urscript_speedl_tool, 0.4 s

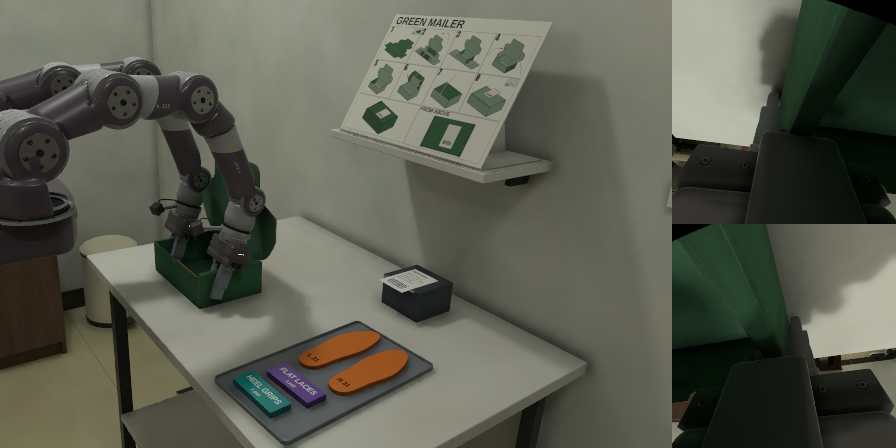R -242 600 1200, -30 93 -22, 61 0 -79, 15. L -385 613 1392, -24 95 -19, 60 0 -80, 14. Base. Camera 632, 2 33 94, 100 -5 0

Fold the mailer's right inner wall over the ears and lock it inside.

speedl(in_tool([0.004, 0.000, 0.011, -0.01, -0.01, -0.01]), a=5) # right
rq_move(243) # right
speedl(in_tool([0.000, 0.000, 0.000, 0.00, 0.00, 0.00]), a=5) # left
rq_move(222) # left
set_base([0.000, 0.000, 0.000])
